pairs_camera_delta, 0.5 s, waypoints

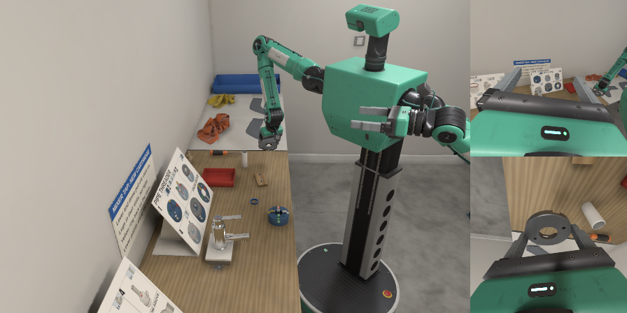R 181 -67 1901, -7 65 76, -94 22 -28, 92. L 338 -107 956, -88 -14 45, 47 -40 79, 110. Base. Camera 1899, -4 -86 -51

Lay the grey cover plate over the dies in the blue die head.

R: position x=+1 y=+104 z=-133 rotation rx=-1.2 ry=-22.0 rz=-12.9 grip=-10 | L: position x=+0 y=+1 z=+0 | base forward=+0 left=+0 turn_left=+0.0
